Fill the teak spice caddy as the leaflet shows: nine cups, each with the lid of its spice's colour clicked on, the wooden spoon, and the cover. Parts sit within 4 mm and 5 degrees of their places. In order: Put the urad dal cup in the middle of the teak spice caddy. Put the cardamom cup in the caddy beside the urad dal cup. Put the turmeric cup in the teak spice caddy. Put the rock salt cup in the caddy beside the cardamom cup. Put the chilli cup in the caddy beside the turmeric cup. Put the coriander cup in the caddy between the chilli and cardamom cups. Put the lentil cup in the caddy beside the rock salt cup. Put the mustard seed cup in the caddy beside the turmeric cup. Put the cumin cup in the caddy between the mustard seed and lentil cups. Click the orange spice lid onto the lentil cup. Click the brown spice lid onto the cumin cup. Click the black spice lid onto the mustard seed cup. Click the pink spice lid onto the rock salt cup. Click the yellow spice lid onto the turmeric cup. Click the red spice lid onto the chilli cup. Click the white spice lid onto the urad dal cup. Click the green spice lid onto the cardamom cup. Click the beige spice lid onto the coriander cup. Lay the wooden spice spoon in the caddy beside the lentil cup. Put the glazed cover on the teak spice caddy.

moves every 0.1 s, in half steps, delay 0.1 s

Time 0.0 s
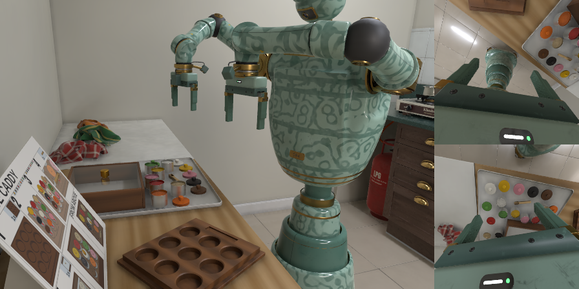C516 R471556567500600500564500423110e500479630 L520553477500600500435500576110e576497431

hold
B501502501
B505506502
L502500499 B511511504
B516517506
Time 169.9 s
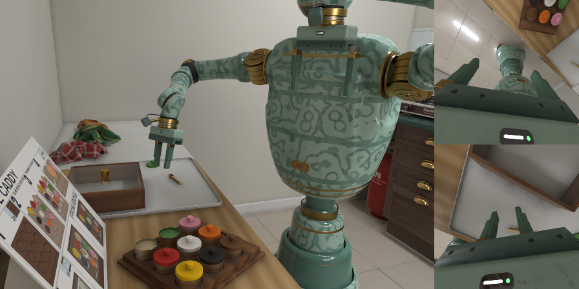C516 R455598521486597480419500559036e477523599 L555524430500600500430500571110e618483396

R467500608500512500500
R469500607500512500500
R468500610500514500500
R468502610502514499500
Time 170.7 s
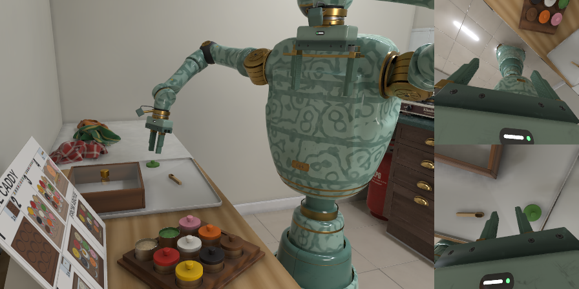C516 R442599566483597483431501573036e495506616 L555524430500600500430500571110e618483396

R482544564501510502500
R489540542500506500500
R493530529500504500500
R496516514
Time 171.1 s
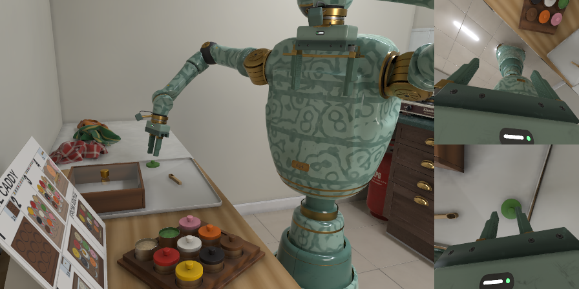C516 R437608581482597484437501577036e494508616 L555524430500600500430500571110e618483396

hold
hold
hold
R501498502
R501502502
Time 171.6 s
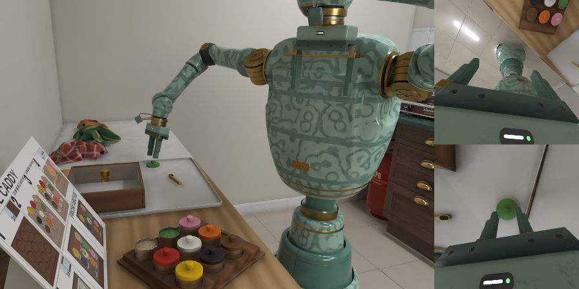C516 R437610582481597485437500578036e494508616 L555524430500600500430500571110e618483396

R502514499
R503528496500502500500
R502532499
R500526500
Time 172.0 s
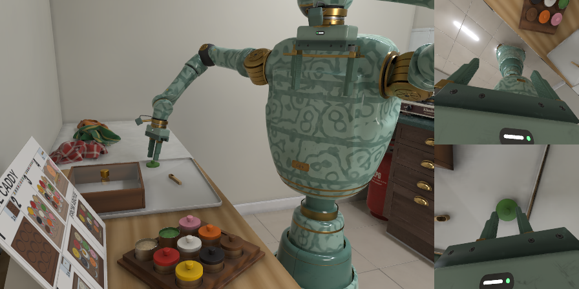C516 R437613581481597485438500578036e492510614 L555524430500600500430500571110e618483396

R501516502
R502508499
hold
hold
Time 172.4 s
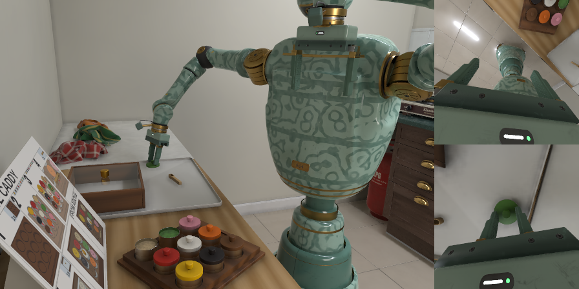C516 R437616582481597485438500578036e491511614 L555524430500600500430500571110e618483396

R500502500
R500502500500500500464
hold
hold
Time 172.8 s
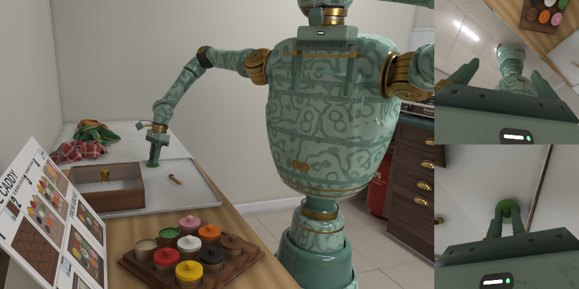C516 R437616581481597485438500579015e491511614 L555524430500600500430500571110e618483396

hold
R500492500
R500472500
R501446493500494500500
R504424482500488500500
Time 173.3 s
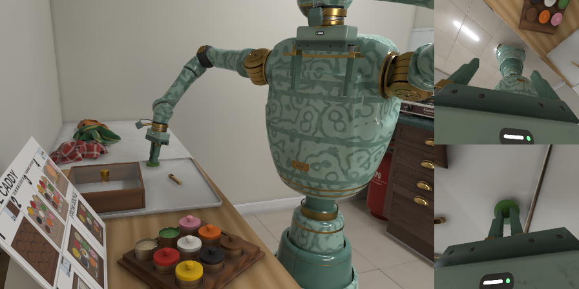C516 R437613581481597485438500578014e493508615 L555524430500600500430500571110e618483396

R512426455500482500500e523480513
R520446419500480500500
R525470394500478500500
R527488386500478500500
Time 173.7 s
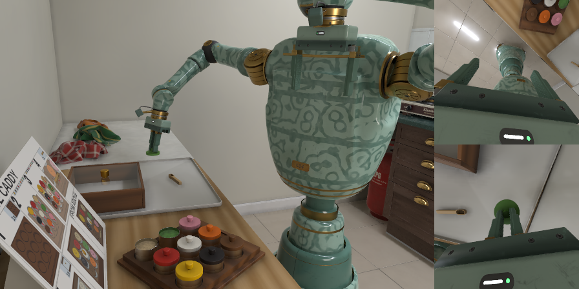C516 R439601572482597483430499571014e496506616 L555524430500600500430500571110e618483396

R528496383497478499500
R528500383497476499500
R527500386500476500500
R528498383500478500500
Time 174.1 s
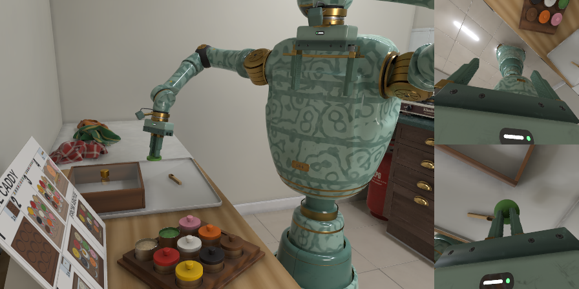C516 R445599548486597480419500558014e488511611 L555524430500600500430500571110e618483396

R528498383498478501500
R528498383498478501500
R529498385498478501500
R528498383500478500500e453552421
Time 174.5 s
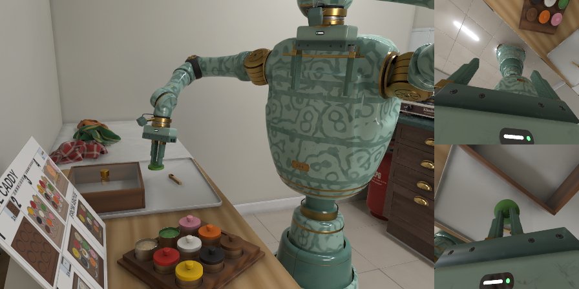C516 R451599524489597478410500544014e478522601 L555524430500600500430500571110e618483396

R528498383500478500500
R528498383500476500500
R530500386498476501500
R530498386498478501500
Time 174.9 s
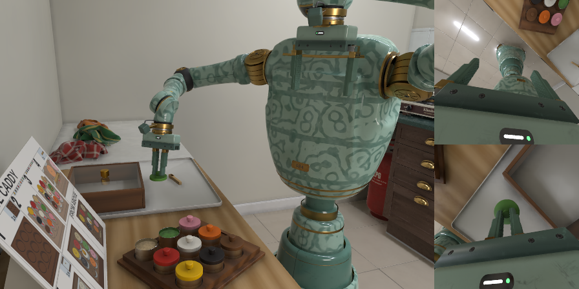C516 R457599497494597477404500527014e468535578 L555524430500600500430500571110e618483396

R529498385498478501500
R528498383498478501500
R529500385499478503500
R530498386501478502500
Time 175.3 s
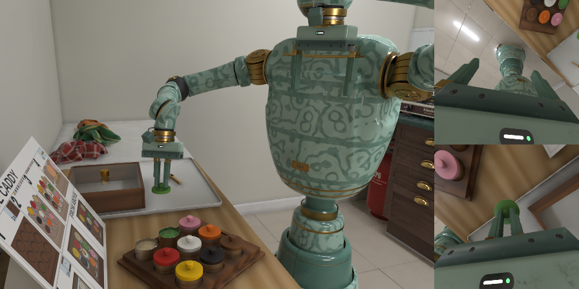C516 R463599476497597476401500513014e465539561 L555524430500600500430500571110e618483396

R530498386500478500500
R530500386498478501500
R525502394498478501500
R523504408498482501500
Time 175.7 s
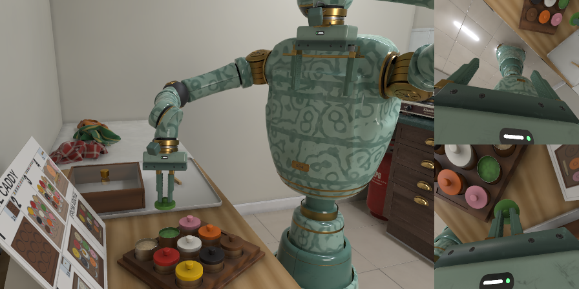C516 R469599452501597476400500497014e467541537 L555524430500600500430500571110e618483396

R519506429498486501500
R512510450498490501500
R506510472
R502506490
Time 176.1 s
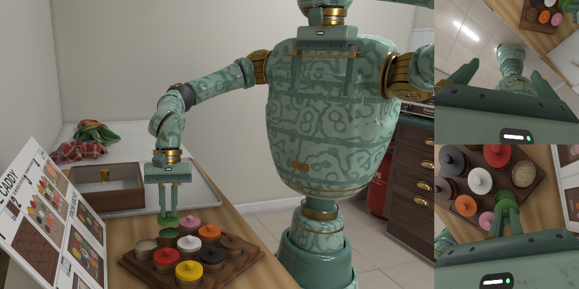C516 R473601436503597476401500486014e472541521 L555524430500600500430500571110e618483396

hold
hold
hold
hold
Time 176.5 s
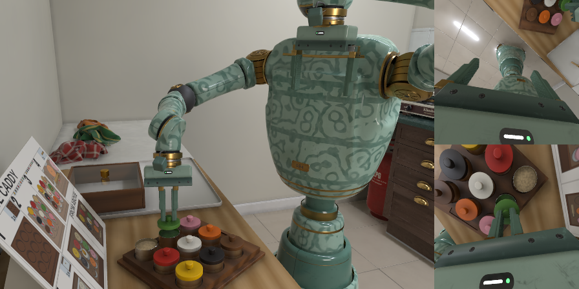C516 R473602434503597476401500485014e473541519 L555524430500600500430500571110e618483396

R503502489
R505508479
R504516482
R502524492
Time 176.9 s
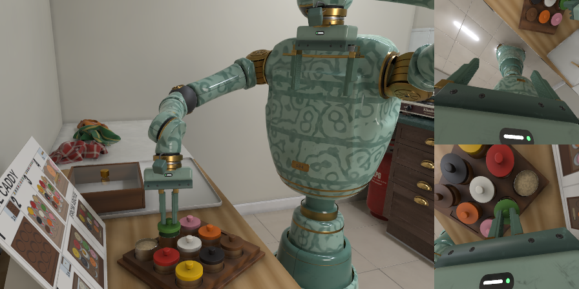C516 R474603432504597476401500485014e475542517 L555524430500600500430500571110e618483396

R502522499
R501516502
R500512500
R500514500
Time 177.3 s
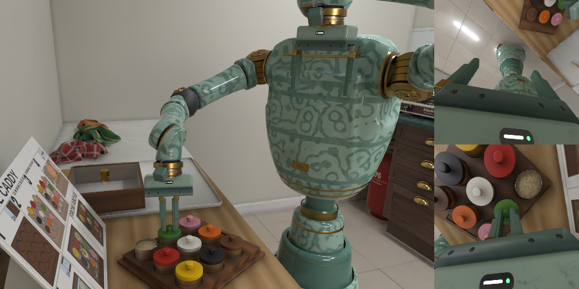C516 R474607431504597475401500485014e476544516 L555524430500600500430500571110e618483396

R500516500
R501520502
hold
hold
R500510500
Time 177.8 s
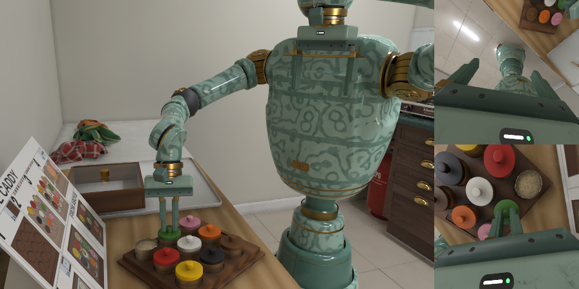C516 R474607431503597475401500485014e476544516 L555524430500600500430500571110e618483396

R500500500502500499514
hold
R500500500
hold
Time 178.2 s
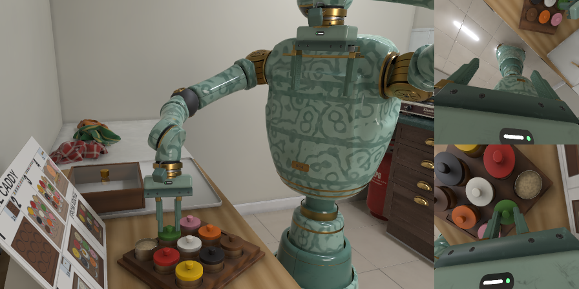C516 R474607431504597476401500485028e476544516 L555524430500600500430500571110e618483396

R500496500
R500478500
R497456504500502500500
R487440518498510501500
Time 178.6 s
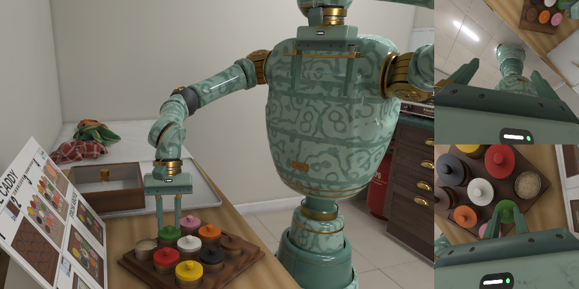C516 R474604431504597476401500485028e476543516 L555524430500600500430500571110e618483396

R474438536496520500500
R456452562493528499500
R442474583492530498508
R433490595493532499500
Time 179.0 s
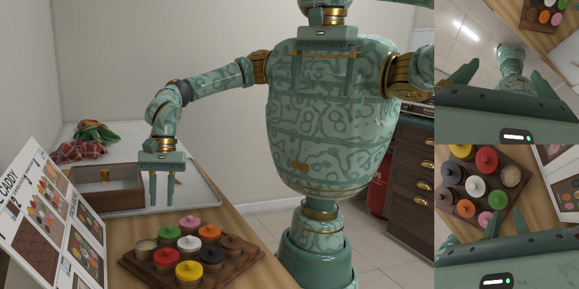C516 R467593440499596472400500501031e470538525 L555524430500600500430500571110e618483396

R432496598491532500500
R432500598492532502500
R434500597494530501500
R434500597494530501500
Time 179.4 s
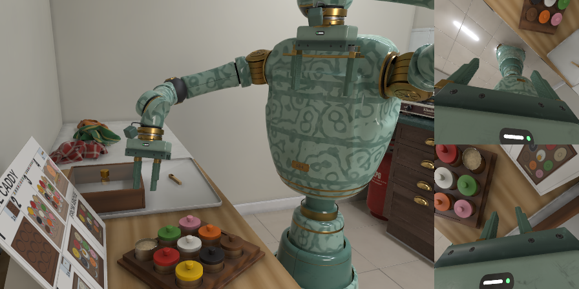C516 R453592460492594467403500523036e465538547 L555524430500600500430500571110e618483396

R431500596492532502500
R434500597492532502500
R434500597493532504500
R432498598493530504500
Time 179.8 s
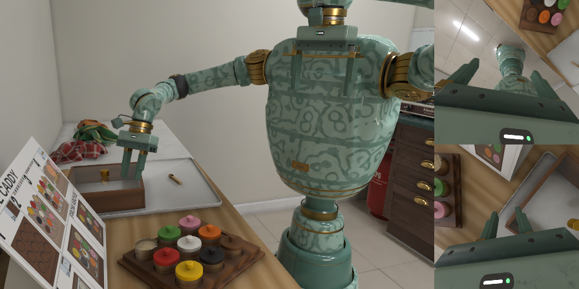C516 R437592483481592465412500547036e466536571 L555524430500600500430500571110e618483396

R432498598493530504500
R432500598496532505500
R432500598496532505500
R432498598494532506500
